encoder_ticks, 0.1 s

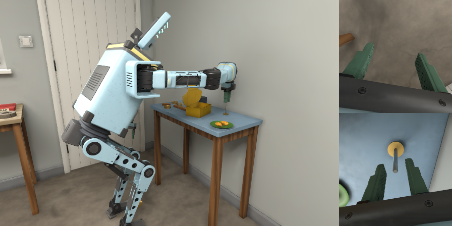R joints 122 29 -79 58 83 -98 -77, 669 -264 849, -1 0 -100, 96 27 -1, 32. L joints 33 70 -60 115 50 -52 -90, 196 345 479, -17 -14 -97, -68 73 2, 67. Torso joints 290. Base. Camera -385 -1161 1140, 53 80 -28, 84 -55 0
3439,2374,1152,2710,2996,933,1176,32,2422,2850,1361,3361,2618,1453,1028,67,290,0,0,2048

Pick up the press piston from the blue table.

3426,2376,1152,2713,2990,944,1177,32,2422,2850,1360,3362,2617,1453,1029,67,290,0,0,2048
